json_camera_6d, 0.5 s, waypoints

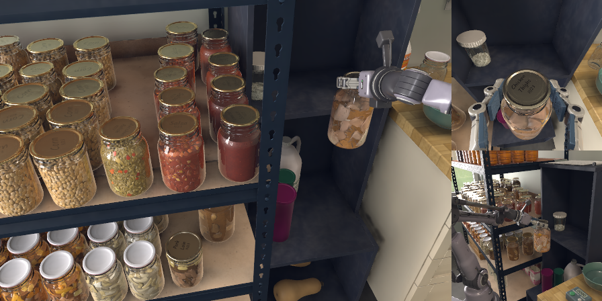R 304 -158 870, -4 -21 98, 100 -4 3, 67. Camera 830, -2 -78 -62
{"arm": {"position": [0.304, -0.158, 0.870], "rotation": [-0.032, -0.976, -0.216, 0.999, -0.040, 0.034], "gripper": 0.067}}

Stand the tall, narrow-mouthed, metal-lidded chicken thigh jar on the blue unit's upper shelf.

{"arm": {"position": [0.343, -0.282, 0.982], "rotation": [-0.091, -0.969, -0.232, 0.985, -0.122, 0.125], "gripper": 0.057}}
